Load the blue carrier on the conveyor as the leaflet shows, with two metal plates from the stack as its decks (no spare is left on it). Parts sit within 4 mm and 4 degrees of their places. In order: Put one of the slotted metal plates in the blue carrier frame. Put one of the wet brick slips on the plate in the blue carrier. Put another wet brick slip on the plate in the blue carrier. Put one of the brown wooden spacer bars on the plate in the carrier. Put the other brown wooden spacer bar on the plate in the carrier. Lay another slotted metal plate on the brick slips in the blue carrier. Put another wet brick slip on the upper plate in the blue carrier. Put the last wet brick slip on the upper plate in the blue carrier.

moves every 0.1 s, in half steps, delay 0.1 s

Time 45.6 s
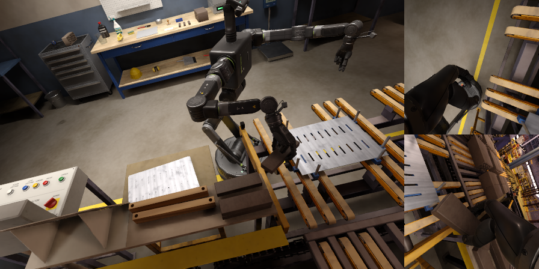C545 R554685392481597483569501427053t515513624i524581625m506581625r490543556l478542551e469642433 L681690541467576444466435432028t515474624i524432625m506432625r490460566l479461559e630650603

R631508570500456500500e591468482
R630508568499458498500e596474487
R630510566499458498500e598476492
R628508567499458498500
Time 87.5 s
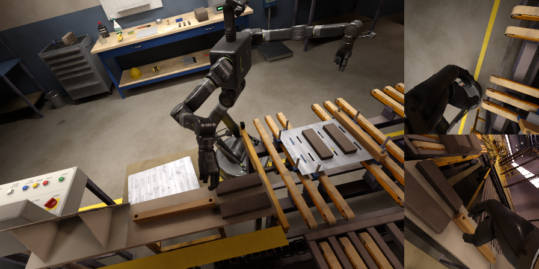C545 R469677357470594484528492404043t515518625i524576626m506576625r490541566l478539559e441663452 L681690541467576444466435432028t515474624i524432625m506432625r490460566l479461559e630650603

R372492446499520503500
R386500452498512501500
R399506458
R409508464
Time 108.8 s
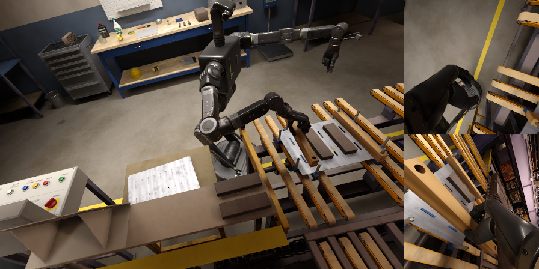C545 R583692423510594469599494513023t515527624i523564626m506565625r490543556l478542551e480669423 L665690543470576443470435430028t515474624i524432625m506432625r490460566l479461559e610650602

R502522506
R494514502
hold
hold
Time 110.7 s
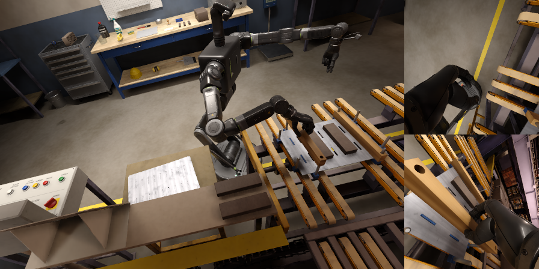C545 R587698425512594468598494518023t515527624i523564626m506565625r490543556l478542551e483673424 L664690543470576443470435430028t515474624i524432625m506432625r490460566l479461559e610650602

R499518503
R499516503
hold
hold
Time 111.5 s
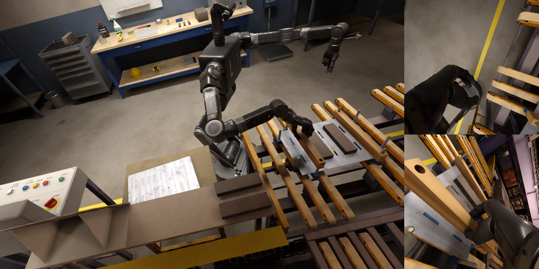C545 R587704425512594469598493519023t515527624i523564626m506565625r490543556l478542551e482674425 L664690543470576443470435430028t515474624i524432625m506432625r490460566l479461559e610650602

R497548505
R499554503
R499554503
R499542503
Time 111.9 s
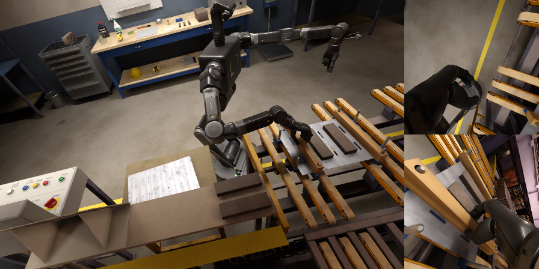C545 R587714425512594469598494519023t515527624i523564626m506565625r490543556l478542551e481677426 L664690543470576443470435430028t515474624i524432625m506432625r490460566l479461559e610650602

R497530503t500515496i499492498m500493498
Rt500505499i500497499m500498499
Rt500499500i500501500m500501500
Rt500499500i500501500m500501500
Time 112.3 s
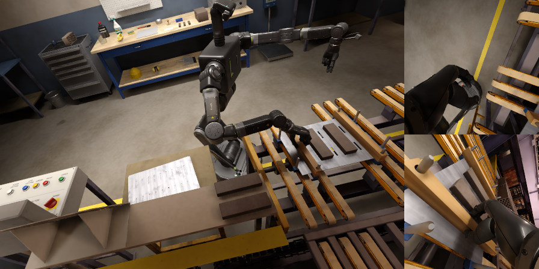C545 R587719425512594468598493519025t515526624i524566626m506566625r490543556l478542551e480680427 L664690543470576443470435430028t515474624i524432625m506432625r490460566l479461559e610650602

Rt500498500i500502500m500502500
Rt500498500i500502500m500502500
Rt500495500i500507500m500506500r500499501l500499501
Rt500493500i500509500m500508500r500499502l500500503
Rt500495500r500498506l500499504
Ri500503500r500499504l501498505
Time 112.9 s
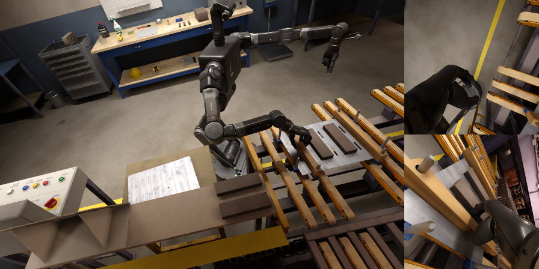C545 R587719425512594469598494519038t515520624i524573626m506572625r490542557l478542552e480680427 L664690543470576443470435430028t515474624i524432625m506432625r490460566l479461559e610650602

Rr500499507
Rr500499505l500500502
Rr500499503l500500502
Rr500500501
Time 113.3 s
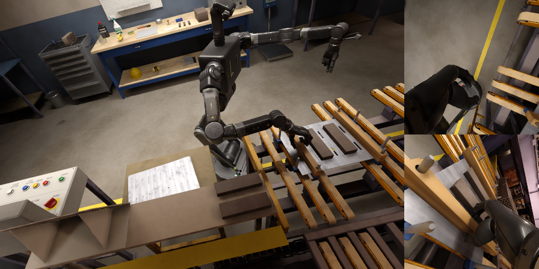C545 R587719425512594468598494519043t515518624i524576626m506575625r490541565l478540557e480680427 L664690543470576443470435430028t515474624i524432625m506432625r490460566l479461559e610650602

Rr500500501l501499502
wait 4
R501498502
hold
hold
hold
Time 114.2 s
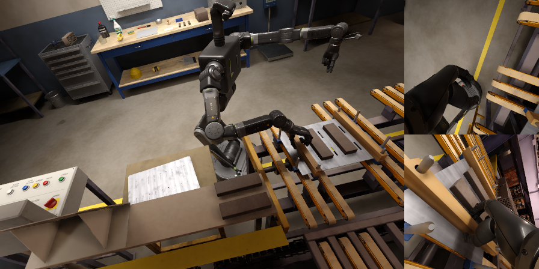C545 R587719425512594468598494519043t515518624i524576626m506575625r490540566l479539559e481680427 L664690543470576443470435430028t515474624i524432625m506432625r490460566l479461559e610650602

R499486503
R499468503
R499440503
R498416501
R499404503
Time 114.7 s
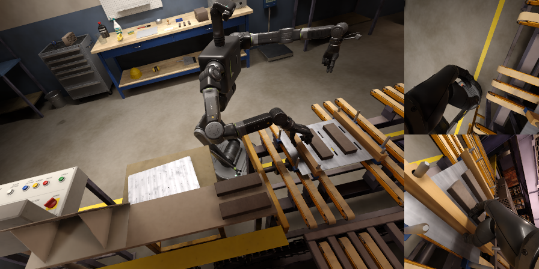C545 R587714425512594468598493519043t515518624i524576626m506575625r490540566l479539559e481678426 L664690543470576443470435430028t515474624i524432625m506432625r490460566l479461559e610650602

R499404503
R499426503
R498448501
R498474501
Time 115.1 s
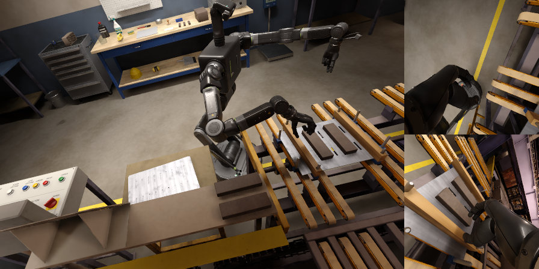C545 R587697425512594468598493519043t515518624i524576626m506575625r490540566l479539559e484673424 L664690543470576443470435430028t515474624i524432625m506432625r490460566l479461559e610650602

hold
hold
hold
B498498497
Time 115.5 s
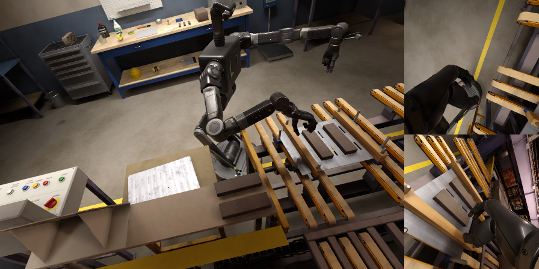C545 R587694425512594468598494519043t515518624i524576626m506575625r490540566l479539559e484672424 L664690543470576443470435430028t515474624i524432625m506432625r490460566l479461559e610650602

B491493490
B481486479
B471479467
B463474457
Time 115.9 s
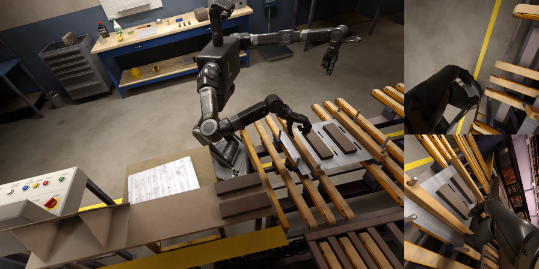C545 R572694419510594468599494513043t515518624i524576626m506575625r490540566l479539559e467671423 L656690532466576444466435432028t515474624i524432625m506432625r490460566l479461559e604650595

B456469450
R496498501 B451466445
B448464441
B447464439
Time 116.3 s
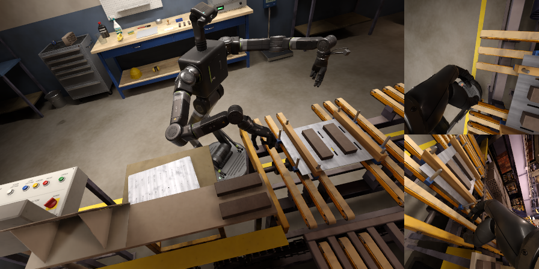C545 R523694405505594467600493497043t515518624i524576626m506575625r490540566l479539559e422672427 L624689503458576451455435439028t515474624i524432625m506432625r490460566l479461559e584650574

B447464439
B450466443
B454469449
B461473456
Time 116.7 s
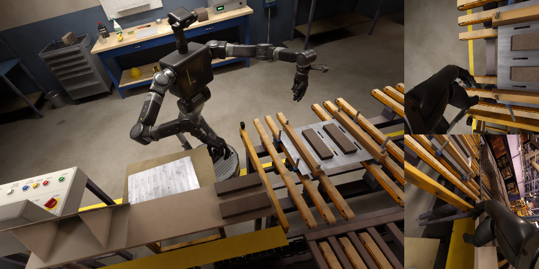C545 R476694401500594466598493482043t515518624i524576626m506575625r490540566l479539559e386672436 L591689482451576458446435446028t515474624i524432625m506432625r490460566l479461559e566650559

B469478464
B479484475
B489492487
B496495494
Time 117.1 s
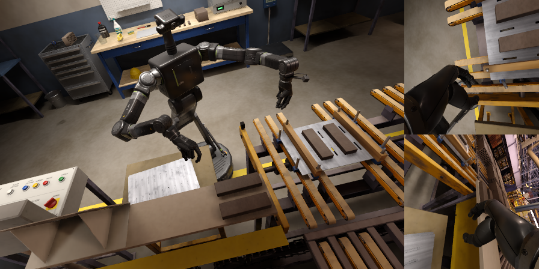C545 R447693402497594466596493472043t515518624i524576626m506575625r490540566l479539559e358672446 L569689472447576462441435452028t515474624i524432625m506432625r490460566l479461559e549650549

B497491491
B493481482
B488470471
B484461462
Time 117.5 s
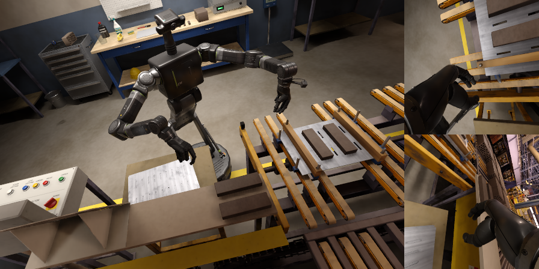C545 R439694399494594466595494468043t515518624i524576626m506575625r490540566l479539559e349672448 L563691464445575465440434454028t515474624i524432625m506432625r490460566l479461559e544650544

B481453454
B478448449
B476444445
B476443443
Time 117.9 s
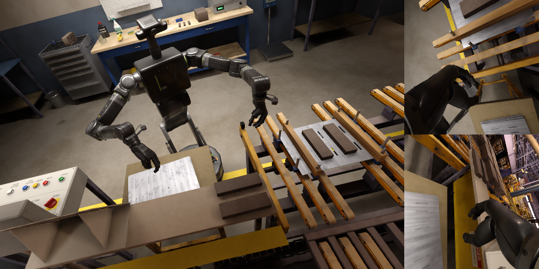C545 R385694394490594468588494453043t515518624i524576626m506575625r490540566l479539559e304672458 L519690438440576474433435465028t515474624i524432625m506432625r490460566l479461559e514650518

B476443443
B476445444
B478449449
B480454454
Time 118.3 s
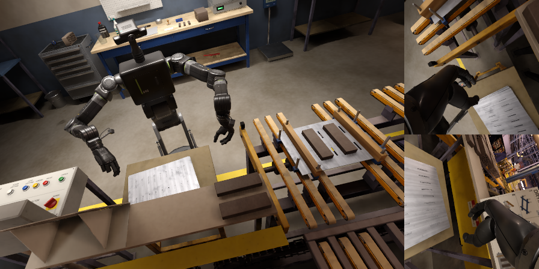C545 R339694397485594470580493441043t515518624i524576626m506575625r490540566l479539559e274672470 L478690420437576483428435475028t515474624i524432625m506432625r490460566l479461559e489650503

B483460460
B487469469
B492479479
B496489489
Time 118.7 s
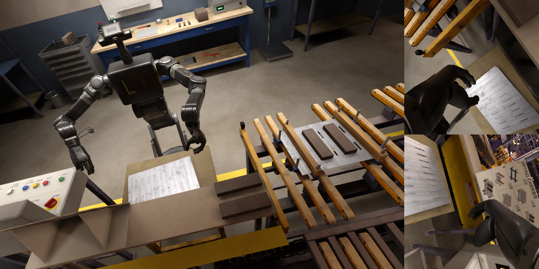C545 R306694404482594471573493432043t515518624i524576626m506575625r490540566l479539559e247672485 L447689412436576490426435483028t515474624i524432625m506432625r490460566l479461559e464650492

hold
hold
hold
hold
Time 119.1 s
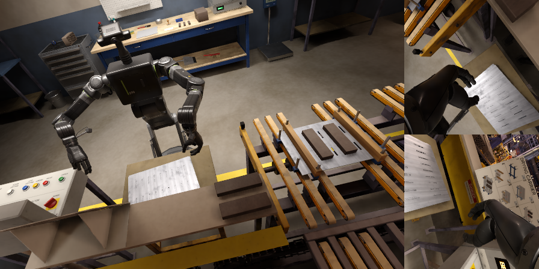C545 R305694405482594472573494432043t515518624i524576626m506575625r490540566l479539559e243672487 L445690411436576491426435484028t515474624i524432625m506432625r490460566l479461559e460650490

hold
hold
hold
hold
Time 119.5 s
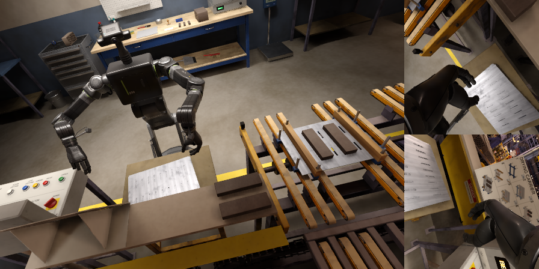C545 R303694405482594472573493432043t515518624i524576626m506575625r490540566l479539559e242672487 L444689411436576491426435484028t515474624i524432625m506432625r490460566l479461559e460650490

Ri500498500m500499500 L503500503
R504502501501506497500t500506500i500494500m500494500 L500510506t501497500i500501500m500501500
R508508500505514496500t500511500i500494500m500495500 L495526512t501493498i499503499m500503499r500500498l500500499
R514520498510528493500t500506500i500493500m500495500 L491556518498498501500t500498500i500501500m500501500r500500499l500500501
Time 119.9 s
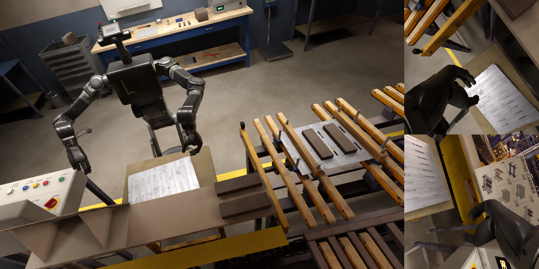C545 R304694405482595473571493430037t515521624i524572626m506572625r490540566l479539559e243672487 L444691412436576491426435484026t515473624i524432625m506432625r490460566l479461559e460650490

R522528495513540489500t500504500i500494500m500495500 L489584524497496499500t500502500r500500501
R525536494515546487500t500501500i500498500m500499500 L487614531497494499500r500500501
R527536494515548487500t501508498i500496498m500496498r500500499l500500499 L484630536
R525538494515548487500t500499500i500499500m500499500r499500500l500500501 L481640539498494501500e516570537
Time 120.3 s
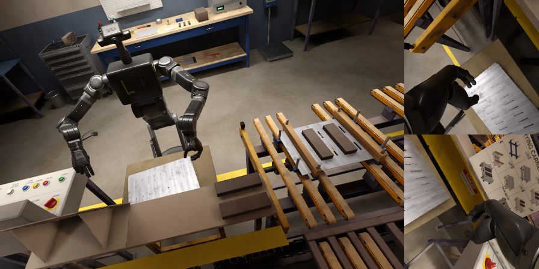C545 R308702404484598488546497411023t515528624i524565625m506567625r490540566l479539559e250678482 L441712417437576488426436482025t515473624i524433625m506433625r490460566l479461560e465664497

R525538494517550486500t500506499i500496499m500496499r500500499l500500499 L478638538497494499500e509564535
R524538495517550486500t501512497i499493498m500494498r500500497l500500497 L482624535497496499500e503556529
R525538494517550486500t500501500i500499500m501500500r500500501l501500500 L484604530497496499500e496548522
R525538494515548487500t500494501i500504501r500500501l500500502 L490576522e497534516
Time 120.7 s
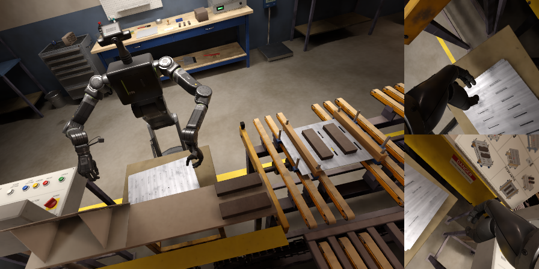C545 R314710403493600504514505401010t516537622i523560624m506562623r490540564l479539558e259683478 L437738423438577485426436481025t515473624i524433625m506433625r490460566l479461560e466675503

R523538493515548487500t499492502m500503502l500500502 L492546515
R522538495515548487500 L496520508
R522538495517550486500
R524540495517550486500
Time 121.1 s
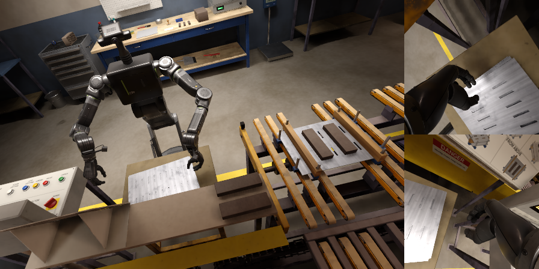C545 R319718402505599515482516403022t515529624i523565625m506565625r490540566l479539560e269688475 L436744425438577484426436481025t515473624i524433625m506433625r490460566l479461560e466678504

R524540495517548486500
R522538495517548486500
R520538496517548486500
R522540497517550486500
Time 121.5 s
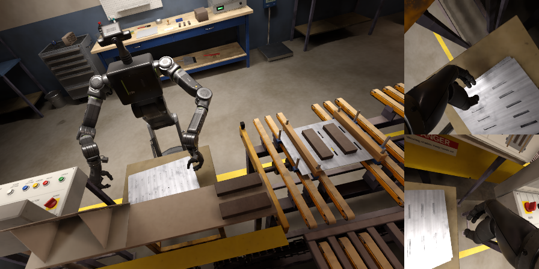C545 R323725401519596522457528414022t515528624i523565625m506565625r490540566l479539560e276691473 L437744425438577484426436481025t515473624i524433625m506433625r490460566l479461560e466678504

R522540497517550486500
R522540497515548487500
R520540498515548487500
R521540500517548486500
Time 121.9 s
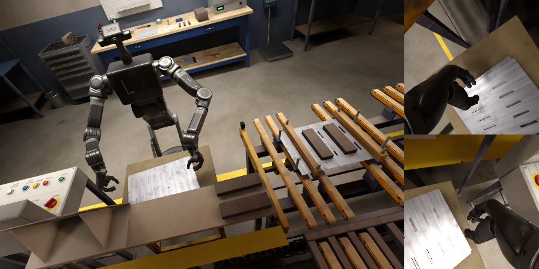C545 R328733400536590523435542437022t515528624i523565625m506565625r490540566l479539560e286693472 L437744425438577484426436481025t515473624i524433625m506433625r490460566l479461560e466678504

R520540498517550486500
R522538497515548487500
R520536498513544488500e534498494
R516528499512534490500e524494495
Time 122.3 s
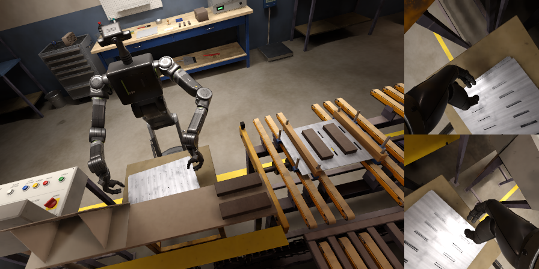C545 R333741399551584519423554466022t515528624i523565625m506565625r490540566l479539560e294695471 L437744425438577484426436481025t515473624i524433625m506433625r490460566l479461560e466678504

R509516501508524493500
R504506501503512497500
hold
hold
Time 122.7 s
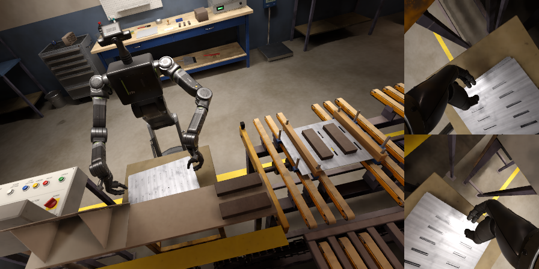C545 R335744398557581515422559480022t515528624i523565625m506565625r490540566l479539560e297694470 L437744425438577484426436481025t515473624i524433625m506433625r490460566l479461560e466678504

R499498503
hold
hold
L498498501
R496498501
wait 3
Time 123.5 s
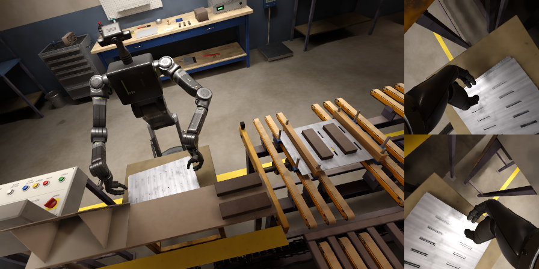C545 R335745398557581515422559480022t515528624i523565625m506565625r490540566l479539560e297694470 L436744425438577484426436481025t515473624i524433625m506433625r490460566l479461560e466678504

R503506503 L503504501
R510518505 L509514501
R519536507 L516530505
R523546507 L521540506
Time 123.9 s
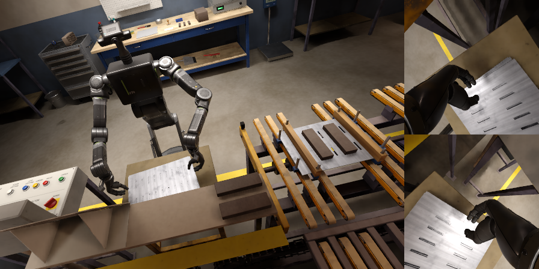C545 R337748399557581515422559480022t515528624i523565625m506565625r490540566l479539560e299695471 L438747425438577484426436481025t515473624i524433625m506433625r490460566l479461560e466679504

R519544507 L519544507
R511534507 L514540504
R503524503 L506536505
R499518503500502500500 L499532503
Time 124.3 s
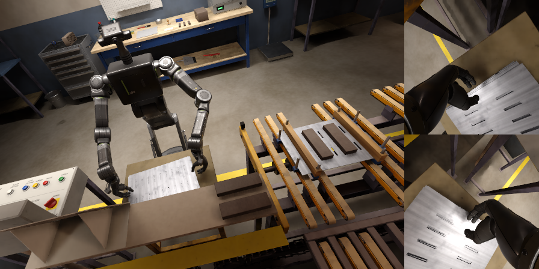C545 R340755400557581515422559480022t515528624i523565625m506565625r490540566l479539560e302696471 L441755425438577484426436481025t515473624i524433625m506433625r490460566l479461560e464681504

L494524500
L496520501
Ri501502501m500502501
hold
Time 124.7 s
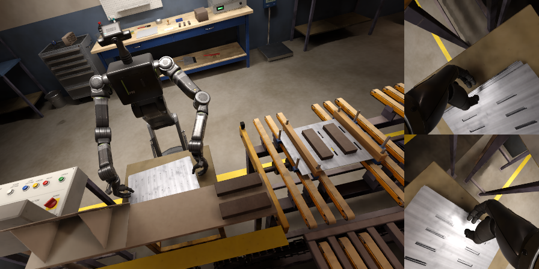C545 R340757399557581514421558480020t515528624i523564625m506563625r490540566l479539560e302696471 L441760426438577484426436481025t515473624i524433625m506433625r490460566l479461560e462684504

Rm501503501 L498498501
Ri501503501
Rm501503501
R497498503i501504501m500504501 L498500501
R492492500 L498502501
R483492499 L498504501
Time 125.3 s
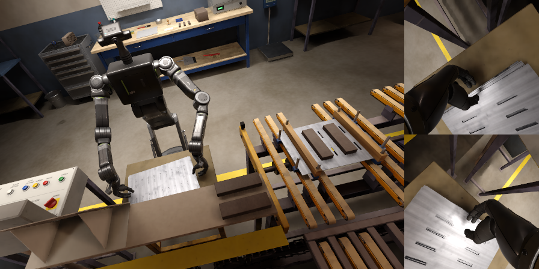C545 R340756400557581514421558480022t515528624i524564626m507565625r490540566l479539560e302696471 L441760425438577484426436481025t515473624i524433625m506433625r490460566l479461560e462684504

R474498496i500503500
R474502496i499500500m500499500 L499500503
R478504496 Lm500497501
Ri500499499m500498499
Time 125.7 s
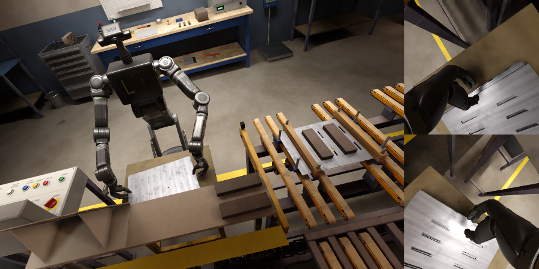C545 R335756399557581515421559480024t515528624i524567626m506567626r490540566l479539560e300696471 L441761425438577484426436481025t515473624i524433625m506435625r490460566l479461560e461684504

R505500503
R521498506i500499500m500499500 Lm501497501
R530498509 Lm501496501
R531498511
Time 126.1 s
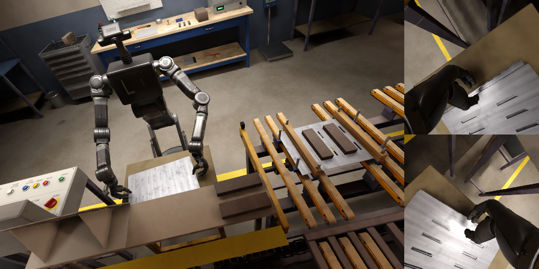C545 R337757399556581514421558480023t515528624i524567626m506565625r490540566l479539560e301696471 L441761425438577484426436481025t515473624i524433625m506434625r490460566l479461560e461684504

R537500511
R544504513i500495499 Lm500497501
R548506514i499493499
R547506517i499492498
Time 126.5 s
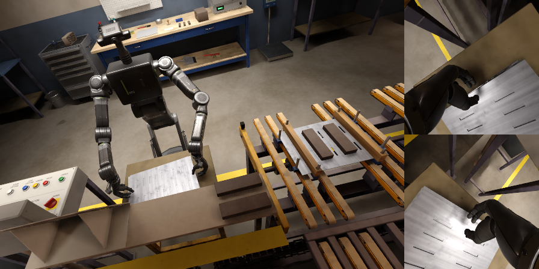C545 R342756400556582513421557481025t515528624i524570626m506565625r490540566l479539560e304696472 L440761425438577484425436481026t515473624i524433625m506433625r490460566l479461560e461684503

R543504516i499491498
R533504513i499491498 Lm500497501
R524502509i499491498
Ri499491498
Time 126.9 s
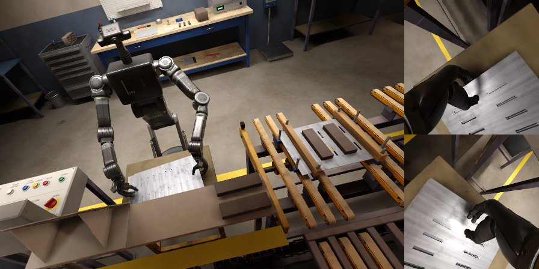C545 R346757401556582514421558481023t515528624i524568625m506565625r490540566l479539560e306697472 L440761425438577484426436481026t515473624i524432625m506433625r490460566l479461560e461684503

Ri499490498
Lm500496501
R511500507t500498500i498491498m500502500 Lt500499501i499500500m500501501
R504496505 Lt500497500i499500500m500504500
R494492502m500502500 Lt500496500i500501500m500505500
R483488499501498496500 L499496503t500495500i501500500m500506500
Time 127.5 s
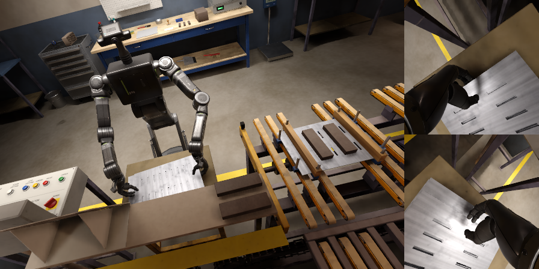C545 R346756401556582514421558481026t515527624i524568626m506567625r490540566l479539560e306697472 L441761425438577484426436481023t515472624i523432625m506436625r490460566l479461560e461684504

R469486495501498496500i500495499 Lm500505500
R453490492502500493500i501505501 Lt500496500m500506500
R448494489502500493500i501507502 L498494501t500496500m500501499
R448498489501500491500 Lt500496500m500500499
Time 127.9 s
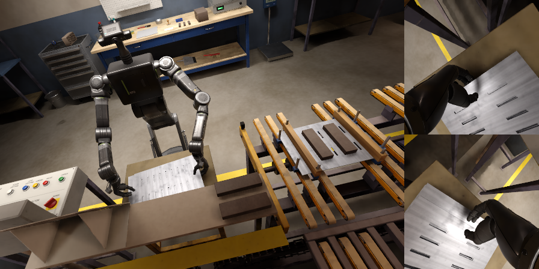C545 R340754400559579515423561481024t515527624i523563625m506567625r490540566l479539560e303697472 L441761425438577484426436481015t515467624i524432625m506440627r490460566l479461560e462684504

R453502490502500493500 L498492501t500496500
R467514496501500496500i500501500 Lt500496500
R487524498 L501492502t500496500
R497530503 L501490502t500496500
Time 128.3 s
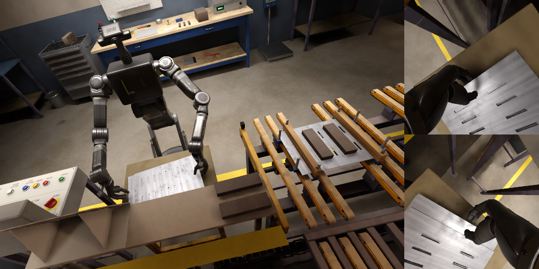C545 R333756398562577516425564481026t515527624i524567626m506567625r490540566l479539560e298696471 L441760425438577484426436481012t515462624i524431625m507438626r490460566l479461560e462684504

R501526502 L501484502t500496500
L500474500t500499499i499503499m500505498l500500499
R499504503 L500464500t500492496i499508498m499510496r500500498l500500498
R499500504 L500458500t501485493i498513497m499515493r500500497l501500497
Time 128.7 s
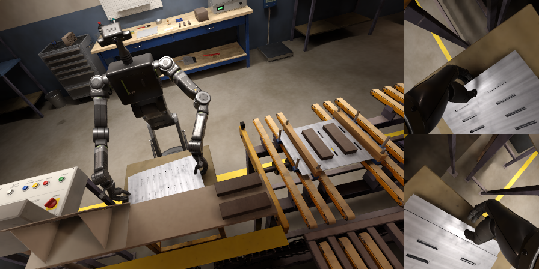C545 R333761398562577516425564481025t515527624i524567626m506566625r490540566l479539560e300696471 L440759425437576484426435481012t516458624i524428626m507434628r490460566l478461559e462684504

L501460502t502484493i498514497m499516493r500500497
Lt501490495r500500497l501499497
Rm500502501 L503478501t501493496m499515493r500500497
Lt501493497i499512497r500500497l500500498
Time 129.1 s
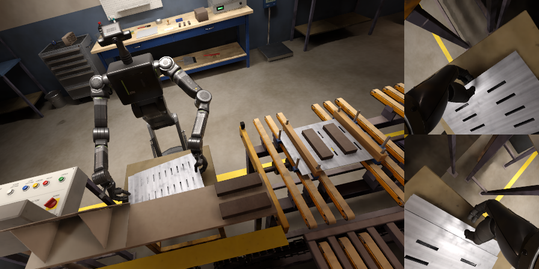C545 R333761398562577516425563481025t515527624i524567626m506566625r490540566l479539560e300696471 L441754425437576484426435481000t516449620i524431625m507437627r490460562l479460556e464682505

Rm500503501 L501484502r500500497l500500498
Ll500500498
Lt501494497r500499497l500499498
Rm500503500 L494490500l500499498
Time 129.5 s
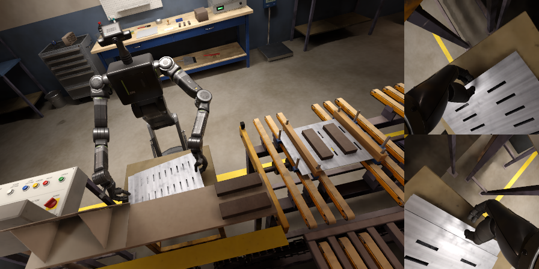C545 R333761398561577516425563481025t515527624i524567626m506566625r490540566l479539560e300696471 L441753425437576484426435481000t516449620i524432625m507437627r490460559l479460553e465682505

L484490497
Rm500504501 L471490494r500499499l500499499
L457490490e481498481
R499500503501500497500 L449490491e478498477
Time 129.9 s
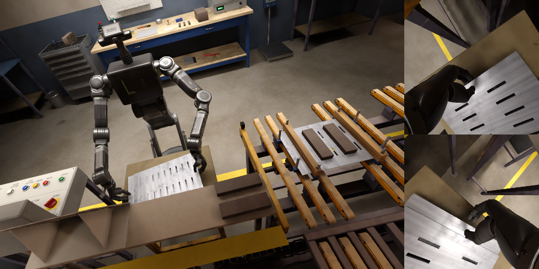C545 R333761398561577516425563481026t515527624i524567626m506567625r490540566l479539560e300696471 L437753424437576484426435480000t516448620i524432625m507437627r490459556l478458551e463682503

L446490490t501495498r499498499e476498478
L449490491e474500479
Rm500503501 L451490490e473502479
Rt500504501i500494500m500496501 L455490491e475502481
